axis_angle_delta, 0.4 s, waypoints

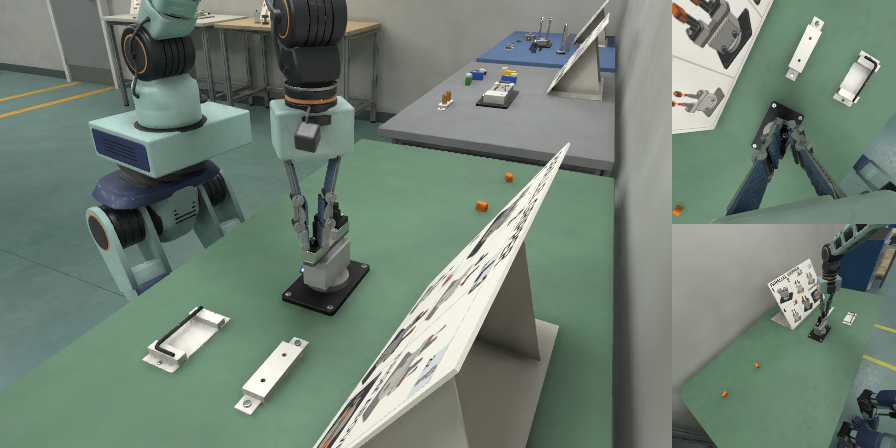R 541 -148 122, -1 0 -100, -62 -78 1, 15. Base. Camera 919 -599 455, -53 70 -48, 80 60 0

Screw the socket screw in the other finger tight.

position: -0.5 -0.2 0.0; rotation: -0.01 0.00 -1.00 40.8; gripper: 0.7
base: 0.0 0.0 0.0
